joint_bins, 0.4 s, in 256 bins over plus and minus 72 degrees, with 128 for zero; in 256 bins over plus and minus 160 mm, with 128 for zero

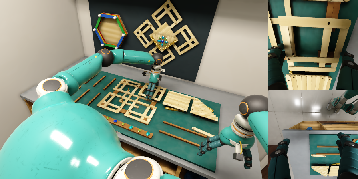R joints 109 106 -67 123 112 -93 -69, 389 -342 988, 1 2 -100, -40 92 1, 126, tips 0 -75 146, 12 74 147, -12 74 147. L joints 113 45 -89 57 -78 82 54, 652 173 845, -1 1 -100, 94 33 -1, 126, tips 0 83 141, 12 -81 142, -12 -82 142. Torso joints 395. Base. Camera -53 -338 1507, 57 56 -60, 71 -71 2

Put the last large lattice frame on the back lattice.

128 128 128 128 128 128 128 255 128 128 128 128 128 128 128 128 128 127 129 128 130 128 126 128 255 128 128 128 128 128 128 128 128 128 128 128 128 128
